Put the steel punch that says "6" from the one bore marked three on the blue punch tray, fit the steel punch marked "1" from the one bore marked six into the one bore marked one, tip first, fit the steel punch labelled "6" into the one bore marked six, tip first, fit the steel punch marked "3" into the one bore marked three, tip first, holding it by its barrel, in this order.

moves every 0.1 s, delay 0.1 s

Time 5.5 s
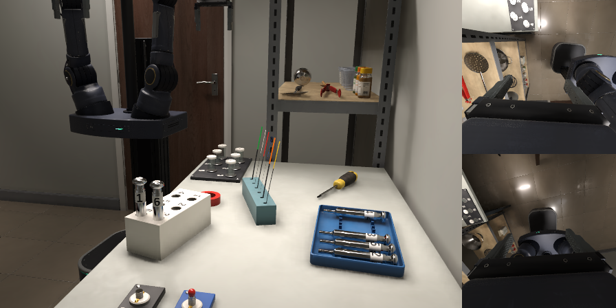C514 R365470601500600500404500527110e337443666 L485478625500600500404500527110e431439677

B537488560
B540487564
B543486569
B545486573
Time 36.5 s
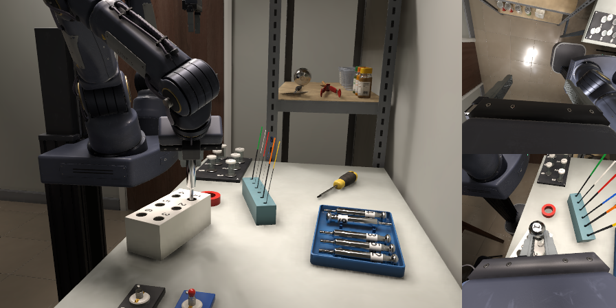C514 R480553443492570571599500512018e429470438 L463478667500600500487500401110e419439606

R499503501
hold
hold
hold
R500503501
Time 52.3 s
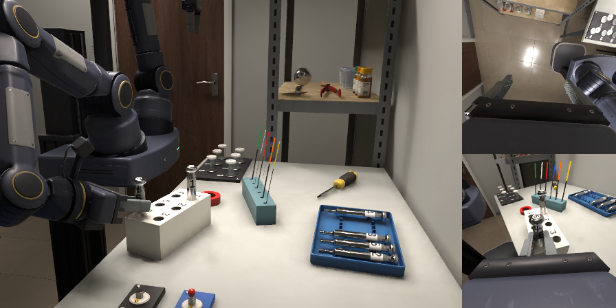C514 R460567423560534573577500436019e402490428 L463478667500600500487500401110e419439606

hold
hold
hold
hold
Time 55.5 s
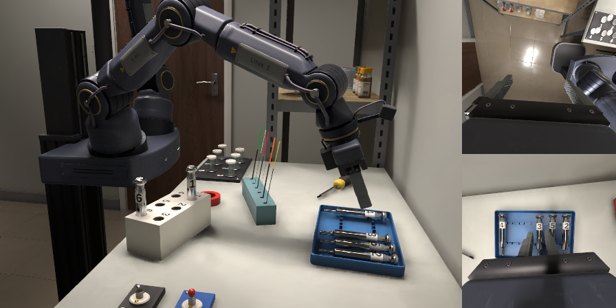C514 R566570424535594495478503403023e482486460 L463478667500600500487500401110e419439606

R500511500498505503500
R499505501499502501500
R499501500
hold
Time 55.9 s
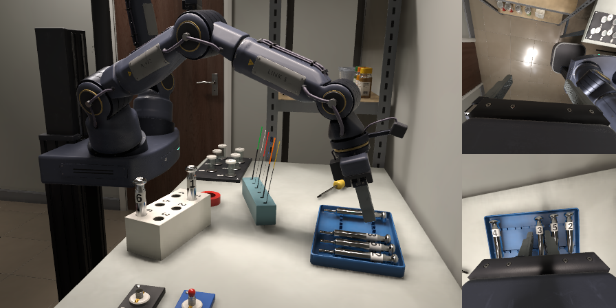C514 R567574424530595491472500404023e484489462 L463478667500600500487500401110e419439606

hold
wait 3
R498499499
hold
hold
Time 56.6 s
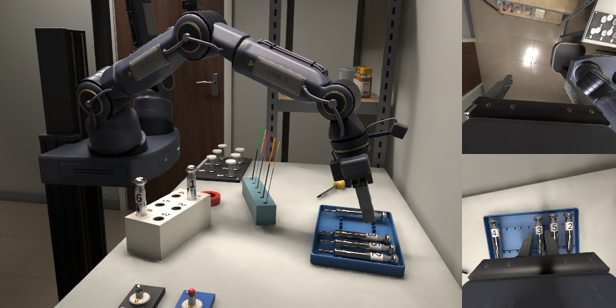C514 R566574424530595491472500404023e484489462 L463478667500600500487500401110e419439606

hold
R496504501
R494509501
R495513501
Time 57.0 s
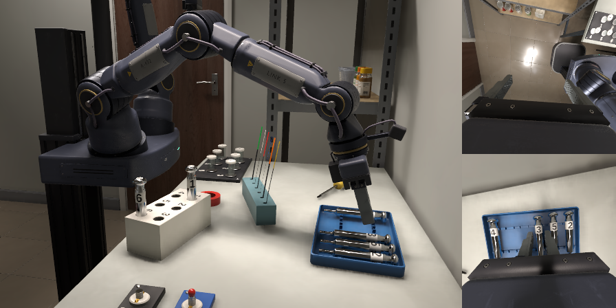C514 R565576424530595491472500404023e484489462 L463478667500600500487500401110e419439606

R498517501
R499519501
R499518500
R499514500
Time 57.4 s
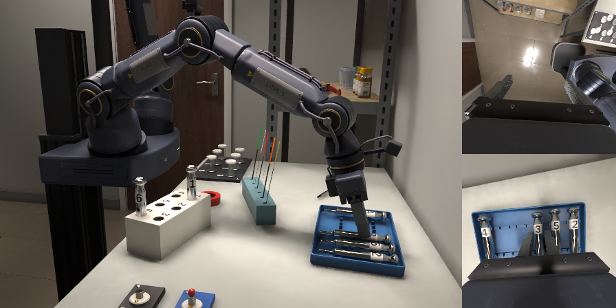C514 R565584424529595491472500404023e485492461 L463478667500600500487500401110e419439606

R499510500
hold
R499501500
hold
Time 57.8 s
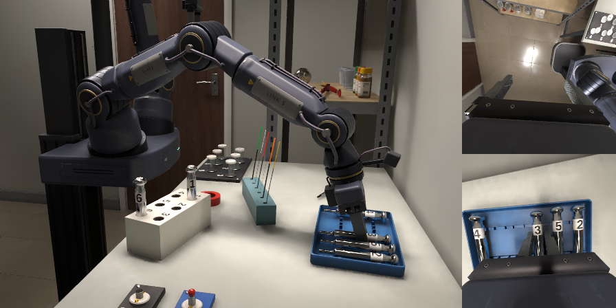C514 R565587424530595491472500404023e486494461 L463478667500600500487500401110e419439606

R499499500500499500477
hold
hold
hold
R499499500
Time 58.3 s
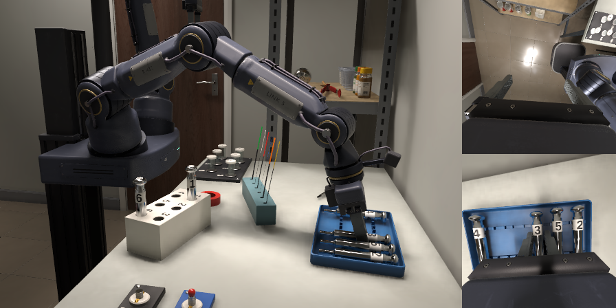C514 R565587424530595492473500404019e486494460 L463478667500600500487500401110e419439606

hold
hold
hold
R499491500
R497483500
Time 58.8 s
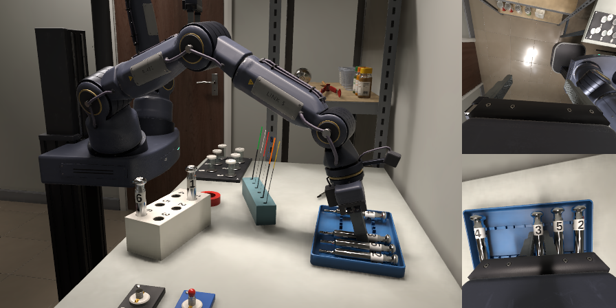C514 R565586424529595491473500404018e486494460 L463478667500600500487500401110e419439606

R485475498500499499500
R471474495500497499500
R459477491500496499500
R454484491501496499500
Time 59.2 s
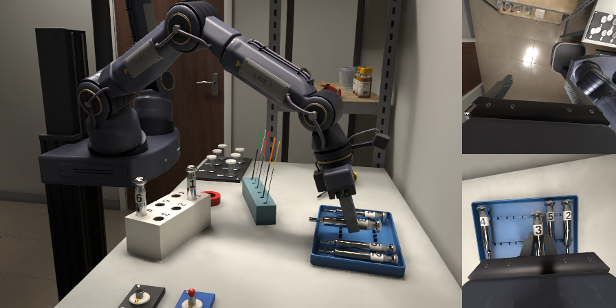C514 R554577422531595492476500403018e477481458 L463478667500600500487500401110e419439606

R452489491501496499500
R450491490500496500500
R451494491500496500500
R451497490500496500500
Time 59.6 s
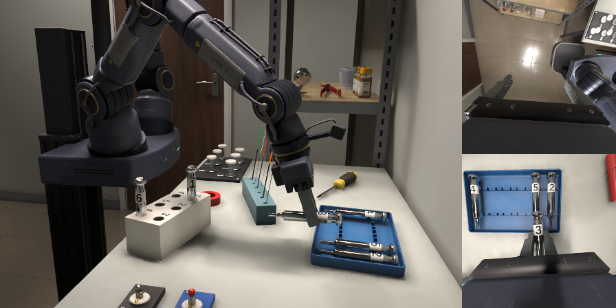C514 R534574418532594494482500402018e462470453 L463478667500600500487500401110e419439606

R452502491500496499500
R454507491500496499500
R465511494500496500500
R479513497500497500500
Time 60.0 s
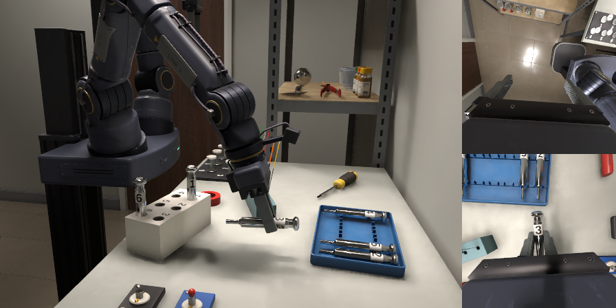C514 R516576414534594496487500401018e450467449 L463478667500600500487500401110e419439606

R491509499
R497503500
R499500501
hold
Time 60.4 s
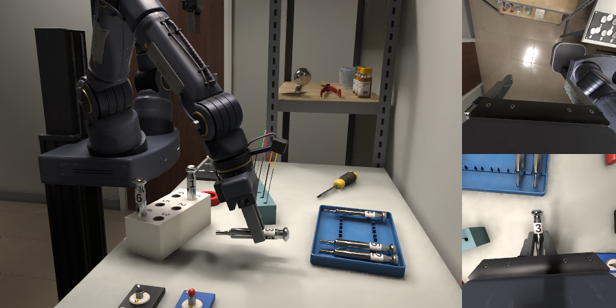C514 R514580414534594497489500401018e449468447 L463478667500600500487500401110e419439606

hold
hold
R499505500
R499512500500499500500
R500514500
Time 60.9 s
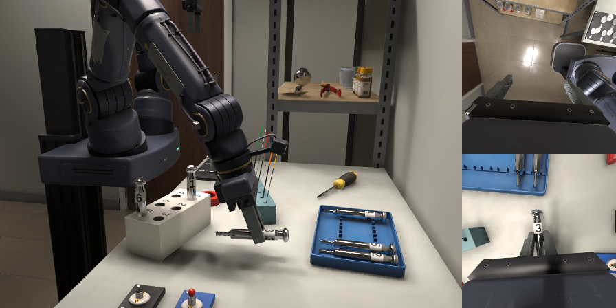C514 R514582414534594497489500401018e450470446 L463478667500600500487500401110e419439606

R500512500
R499510501
R498507501
R498504501
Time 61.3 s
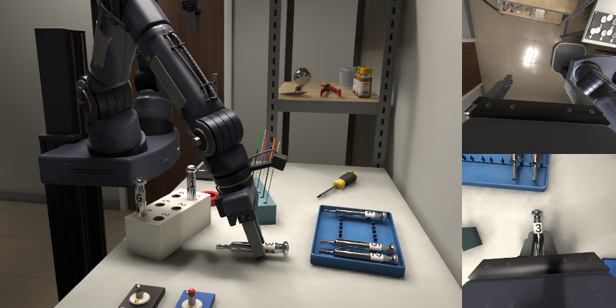C514 R514587414534594497489501401018e452473444 L463478667500600500487500401110e419439606

R499502501
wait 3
R499499501500500500510
R499499501500500500505
hold
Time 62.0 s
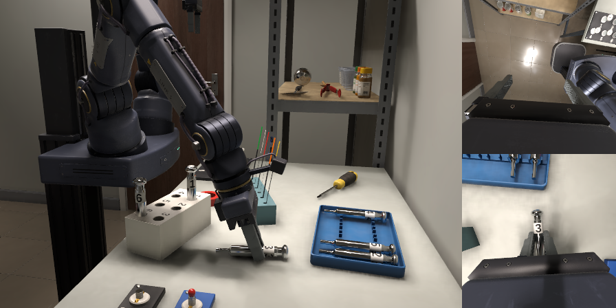C514 R514588414534594497489500401018e452473444 L463478667500600500487500401110e419439606

hold
hold
R500499500
hold
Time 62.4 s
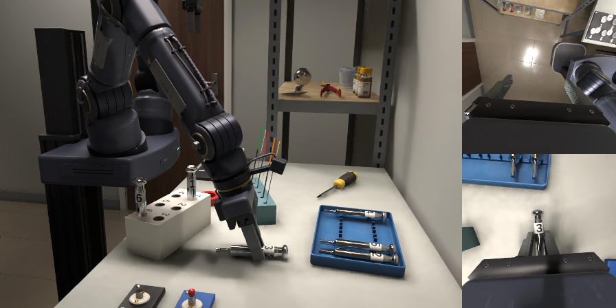C514 R514588414534594497489500401023e452473444 L463478667500600500487500401110e419439606

hold
hold
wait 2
R499490500
R499481501500500501512
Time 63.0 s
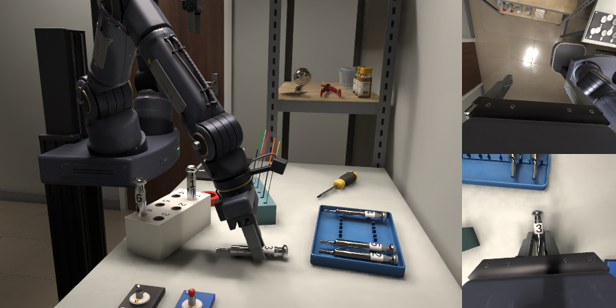C514 R514587414534594497489500401023e451472444 L463478667500600500487500401110e419439606

R498476501500500506500
R497475501501500511500
R497475501502500516500
R497477500502500518500
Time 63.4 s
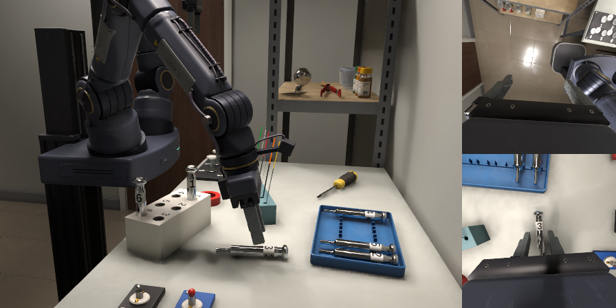C514 R513577414520598498489501401035e455468451 L463478667500600500487500401110e419439606

R498480500501500519500
R499482500501500520500
R501487501502500520500
R502495500502500519500
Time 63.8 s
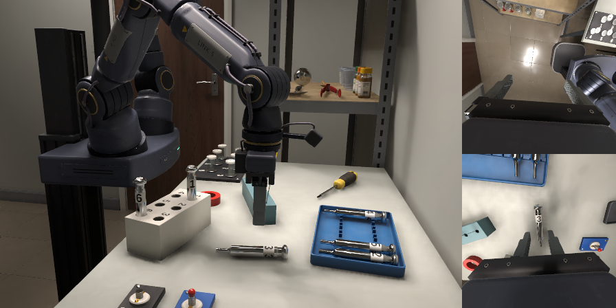C514 R513569414491600501489500401035e465471454 L463478667500600500487500401110e419439606

R500505500502500519500
R498512501501500519500
R497513501501500515500
R498509500501500510500
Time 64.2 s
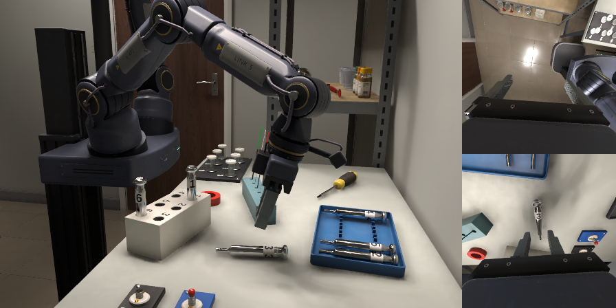C514 R513573414466594503489500401035e476485455 L463478667500600500487500401110e419439606

R498505500500500506500
R498502501
hold
hold
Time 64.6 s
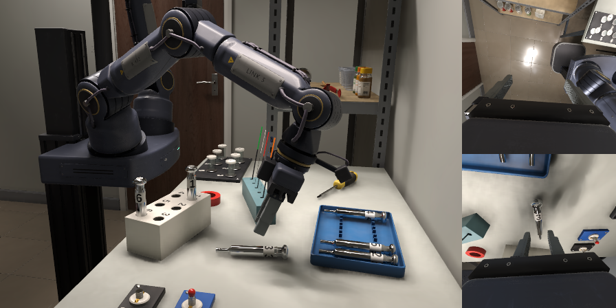C514 R513575414461592504489499401035e479488455 L463478667500600500487500401110e419439606

hold
R499508500501500500500
R499517500
R499522500
R499521500
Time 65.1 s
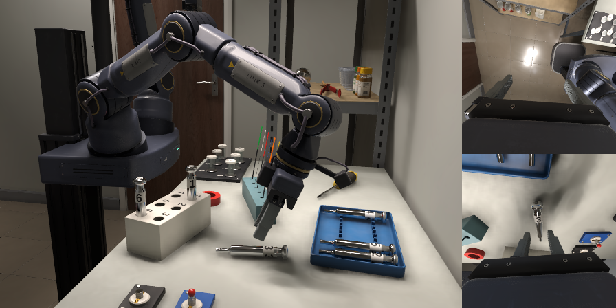C514 R513579414461592504489500401035e480492454 L463478667500600500487500401110e419439606

R499518501
R500515501
R500510501
R499504500
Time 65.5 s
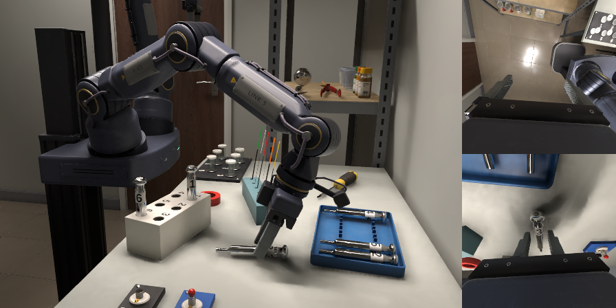C514 R513587414461592504489500401035e481496453 L463478667500600500487500401110e419439606

R499501500
hold
R499500500500500500465
hold
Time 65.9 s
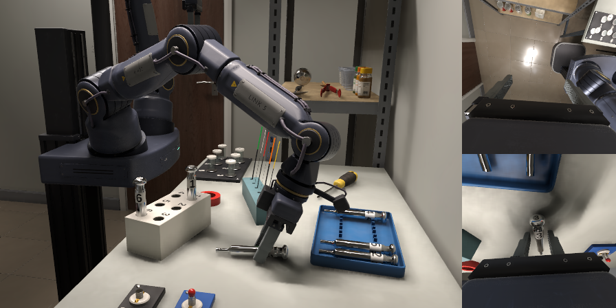C514 R513588414461592504489500401035e481496453 L463478667500600500487500401110e419439606

R499499501
hold
hold
R499499500
hold
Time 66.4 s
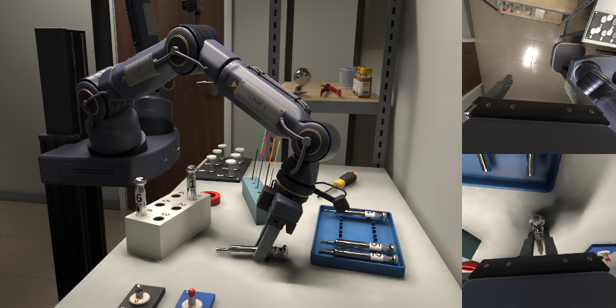C514 R513588414461592505489500401018e481496453 L463478667500600500487500401110e419439606

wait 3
R499490500
R499481500500499499500
R499474501503496494500
R498473502505494489500
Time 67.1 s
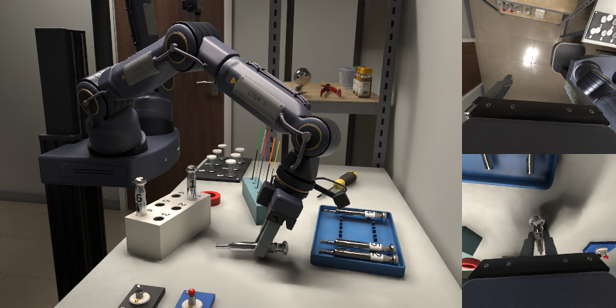C514 R513583414462592504490501400018e479491453 L463478667500600500487500401110e419439606

R495473501507492485500
R492476501507491484500
R489477501507491484500
R486477501507491484500
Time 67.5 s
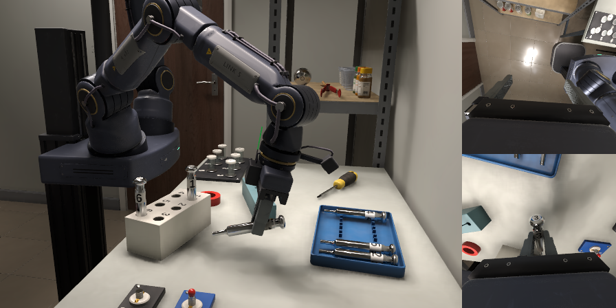C514 R511573414482598510504511401018e465476450 L463478667500600500487500401110e419439606

R484478501508491485500
R482478501508491484500
R481480502507492484500
R479480502507492484500
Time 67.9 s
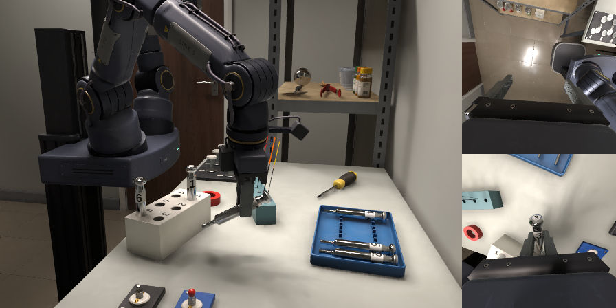C514 R504565415504598520521519404018e449467448 L463478667500600500487500401110e419439606

R478481502507491485500
R478481501507491484500
R477482502508491484500
R476483502508491484500
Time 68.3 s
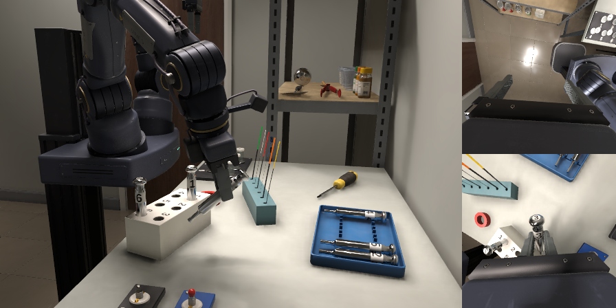C514 R495557415523592531537521410018e436462447 L463478667500600500487500401110e419439606

R476485502507491484500
R476486502507491485500
R475486502507490484500
R475487502507491484500
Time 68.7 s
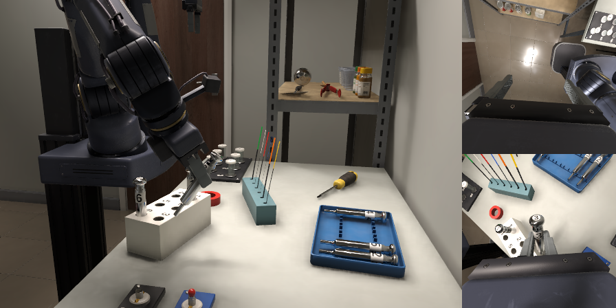C514 R485551416538581544554520418018e427462446 L463478667500600500487500401110e419439606

R476489502507491484500
R476491502508491484500
R477492502508490484500
R478495502507491484500
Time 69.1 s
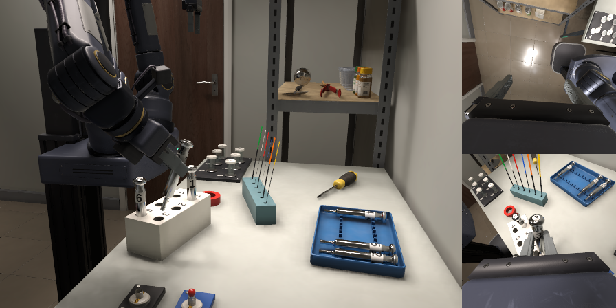C514 R475547417549565558568513428018e421466442 L463478667500600500487500401110e419439606

R481499503507491484500
R485502503507491485500
R490505502506493488500
R496504502504496492500
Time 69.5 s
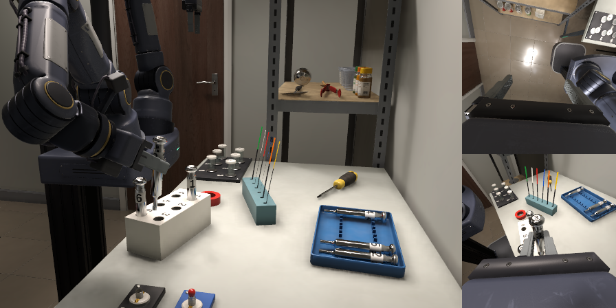C514 R468547417553547570579503438018e417474435 L463478667500600500487500401110e419439606

R499502502502498496500
R500500502501499498500
hold
hold
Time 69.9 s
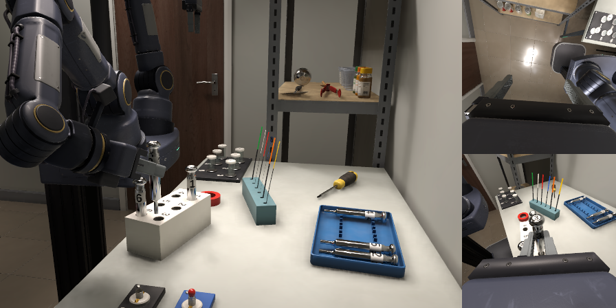C514 R468549418554542573581500441018e416476433 L463478667500600500487500401110e419439606

hold
hold
hold
R500499502
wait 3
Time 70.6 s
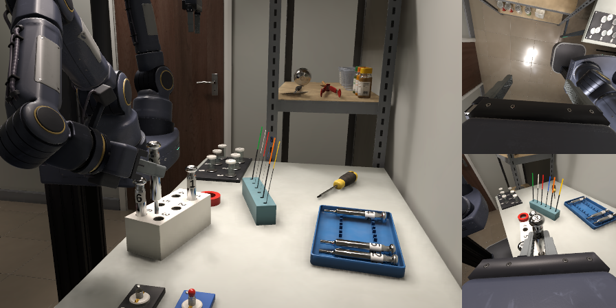C514 R468549418554542573580500441018e416476434 L463478667500600500487500401110e419439606

R500500501
R501502502500499500500
R501504503
R501504503
R500504502
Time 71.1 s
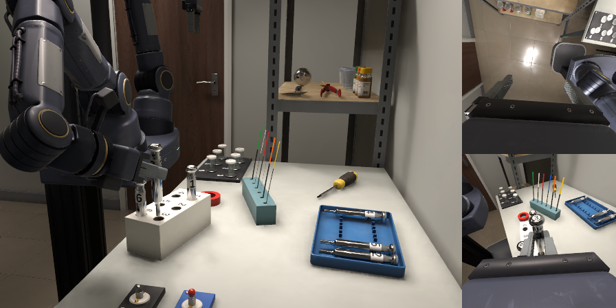C514 R468551418553542573581500441018e417477433 L463478667500600500487500401110e419439606

R500504501
R500505500
R500504501
R499502501
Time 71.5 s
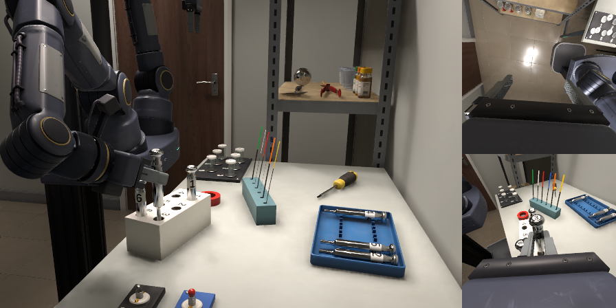C514 R469553418553542573581500441018e417478432 L463478667500600500487500401110e419439606

R499500501
hold
hold
R499502501
R499509501
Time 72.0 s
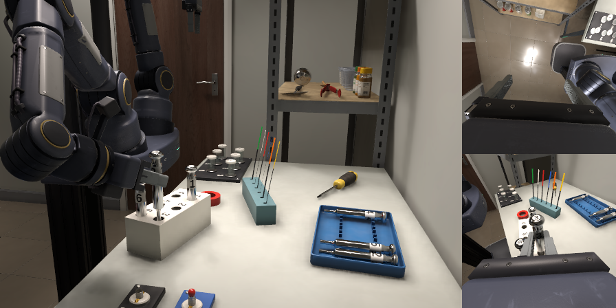C514 R468554418553542573581500441018e417479432 L463478667500600500487500401110e419439606

R499514501
R500514501500501500500
R500514501
R499515502
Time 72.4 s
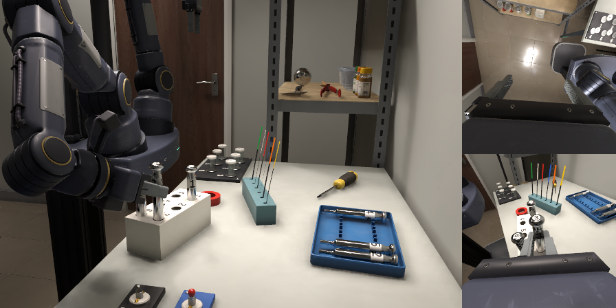C514 R468560419554542573580500441018e417482430 L463478667500600500487500401110e419439606

R499516501
R500514501
R500510501
R500506501
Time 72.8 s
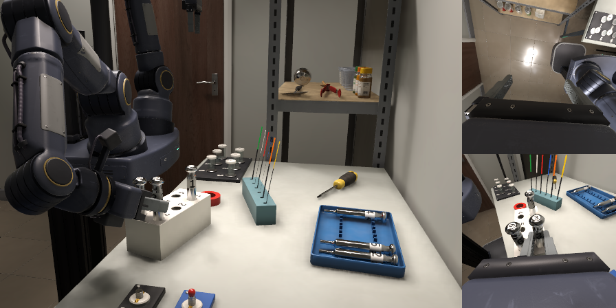C514 R468567419554542573580500441018e417487428 L463478667500600500487500401110e419439606

R499503501
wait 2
R500500501
R500499501500500501510
R500499501500500501505
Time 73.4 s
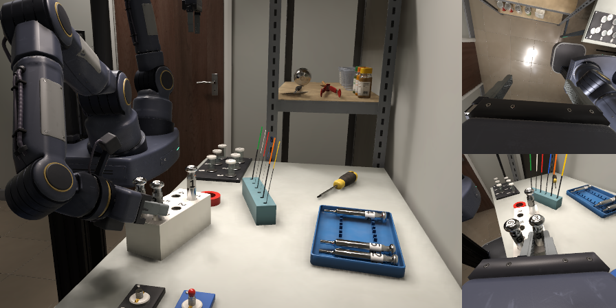C514 R468567419554542573580500441018e417487427 L463478667500600500487500401110e419439606

hold
hold
R499499501
R496497497
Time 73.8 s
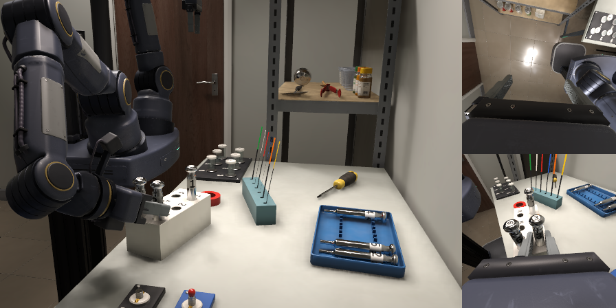C514 R468567419554542573580501441023e417487427 L463478667500600500487500401110e419439606

R493494492
R489490486
R486485482
R485478481
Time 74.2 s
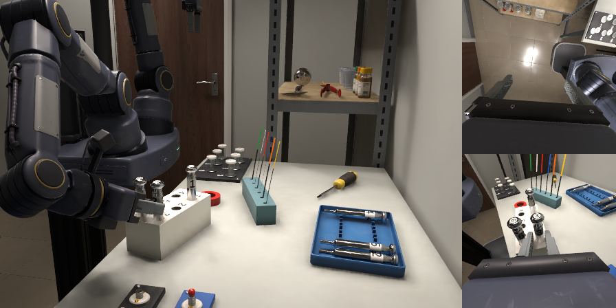C514 R465564414554542573580500441023e416487427 L463478667500600500487500401110e419439606

R486470481
R488460483
R490454487
R493457491
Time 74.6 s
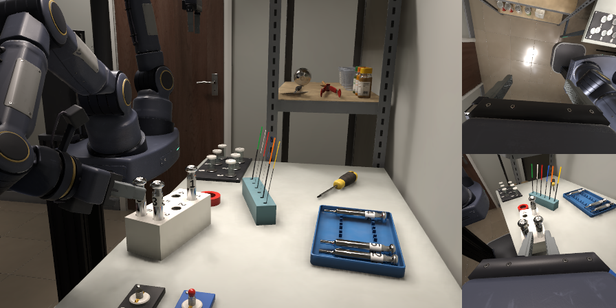C514 R459550406554543573580501441023e414484429 L463478667500600500487500401110e419439606

R495465495
R498480498
hold
R500499501
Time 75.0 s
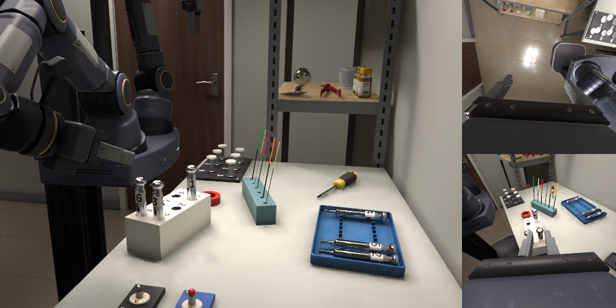C514 R457539404554543573580500441023e414481431 L463478667500600500487500401110e419439606

hold
hold
hold
hold
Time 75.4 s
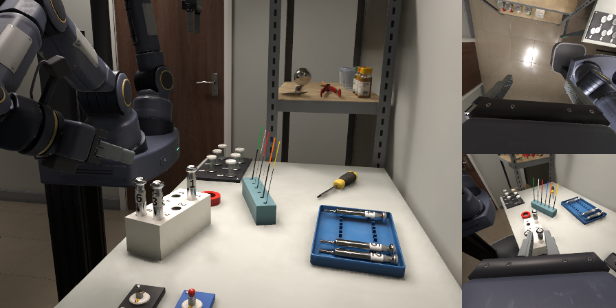C514 R457539404554542573580501441023e414481431 L463478667500600500487500401110e419439606

hold
hold
hold
hold
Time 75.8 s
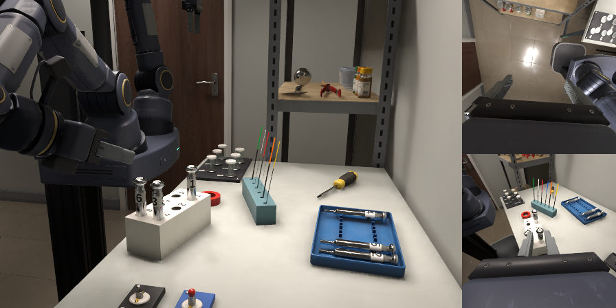C514 R457539404554542573580501441023e414481431 L463478667500600500487500401110e419439606

done
